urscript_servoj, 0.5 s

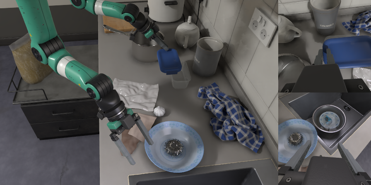R joints 35 -7 99 0 -52 0, 316 -422 139, 53 -37 -77, -57 -82 0, 80. L joints -16 -6 95 -20 -51 33, 393 153 140, 67 8 -73, 15 -99 3, 11. Torso joints 461. Base. Camera 338 -807 799, -5 70 -72, 100 8 0
servoj([0.6130, -0.1296, 1.7270, 0.0006, -0.8999, -0.0016]) # right
rq_move(0) # right
servoj([-0.2802, -0.0984, 1.6653, -0.3466, -0.8902, 0.5683]) # left
rq_move(221) # left
set_torso([0.461])
set_base([0.000, 0.000, 0.0000])

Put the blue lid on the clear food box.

servoj([0.6137, -0.1295, 1.7266, 0.0011, -0.9004, -0.0024]) # right
servoj([-0.1985, 0.1313, 1.3560, -0.2800, -0.8335, 0.4428]) # left
rq_move(255) # left
